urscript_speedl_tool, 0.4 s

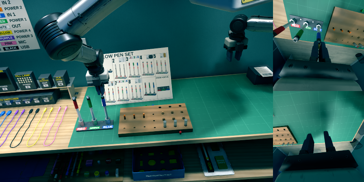R 448 521 1004, 0 100 0, 100 0 9, 32. L -222 554 843, 0 100 0, 100 0 1, 7. Base. Camera 770, -5 56 83, 100 9 0

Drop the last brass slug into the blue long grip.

speedl(in_tool([0.000, 0.000, 0.000, 0.00, 0.00, 0.00]), a=5) # right
rq_move(167) # right
speedl(in_tool([0.000, 0.001, 0.021, 0.00, 0.00, 0.00]), a=5) # left
rq_move(243) # left
set_base([0.000, 0.000, 0.000])
